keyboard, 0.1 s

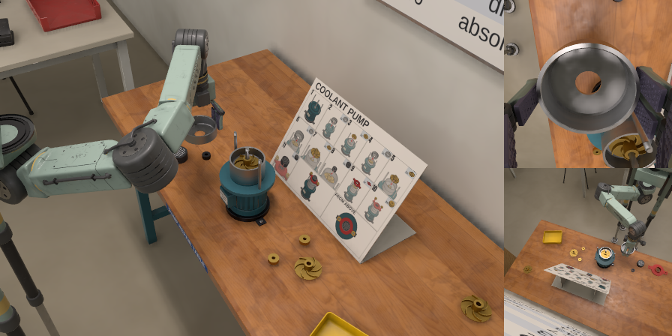R -137 850 1069, 0 100 0, 87 0 49, 91. Base. Camera 1809, 0 68 73, 100 0 0

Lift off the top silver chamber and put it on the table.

> a6 f21 w3 x10
